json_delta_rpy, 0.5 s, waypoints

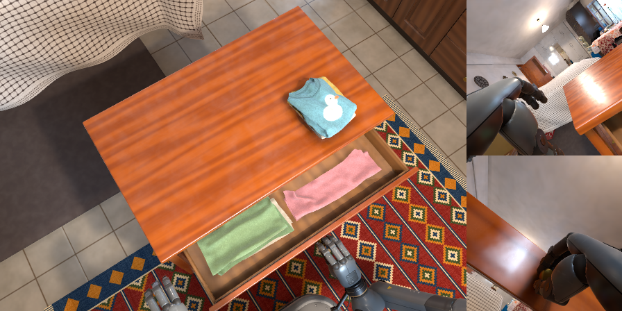R 350 -176 677, 97 2 -26, 26 2 97, 11, tips 18 34 123, 25 58 122, 6 65 123, -14 60 121. L 437 244 868, 57 4 -82, -82 -6 -58, 79, tips 16 1 123, 28 -94 125, 6 -95 125, -17 -94 121. Base. Camera 348 119 1834, 31 -18 -93, -53 -85 -1

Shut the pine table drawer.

{"right": {"position": {"x": 134.5, "y": -0.3, "z": 2.4}, "rotation": {"roll": 0.1, "pitch": 0.0, "yaw": -0.1}, "grip": 0.00, "thumb": {"thumb_x": 0.9, "thumb_y": 15.4, "thumb_z": -5.3}, "index": {"index_x": -0.6, "index_y": -3.4, "index_z": -1.2}, "middle": {"middle_x": 0.0, "middle_y": -3.9, "middle_z": -1.0}, "ring": {"ring_x": -0.2, "ring_y": -0.1, "ring_z": 0.0}}, "left": {"position": {"x": 0.1, "y": -0.3, "z": 0.0}, "thumb": {"thumb_x": 0.1, "thumb_y": 0.0, "thumb_z": 0.0}, "index": {"index_x": -0.4, "index_y": 0.6, "index_z": -0.1}, "middle": {"middle_x": 0.0, "middle_y": -0.2, "middle_z": 0.0}, "ring": {"ring_x": 0.4, "ring_y": 0.6, "ring_z": 0.0}}, "base": {"forward": -0.1, "left": 0.0, "turn_left": 0.0}}
